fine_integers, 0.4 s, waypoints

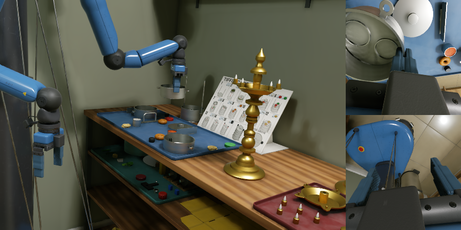R 190 -216 851, 0 0 -100, 0 -100 0, 94. L 431 478 1033, 1 0 -100, 45 -89 1, 4. Base. Camera 785 -1124 1308, -21 95 -24, 97 24 8
19004,-21615,85069,31374,-4,-39,9400,43133,47826,103267,30520,7294,163,371,0,0,0

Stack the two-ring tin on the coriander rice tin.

18998,-21625,85067,31373,-3,-40,9400,44224,55156,106984,31695,477,574,33,-3,7,3
